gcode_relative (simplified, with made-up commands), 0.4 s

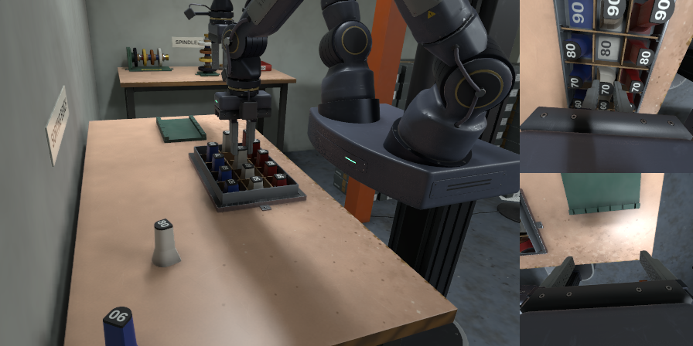R 341 -401 182, 0 0 -100, -1 -100 0, 110. L 391 -44 69, 0 1 -100, -100 0 0, 23. Base. Camera 643 700 364, -34 -85 -41, -93 35 5

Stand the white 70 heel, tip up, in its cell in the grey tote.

T2 G91 G1 X-0.2 Y0.4 Z-12.2 A0.1 B0.1 C0.0 S37.7
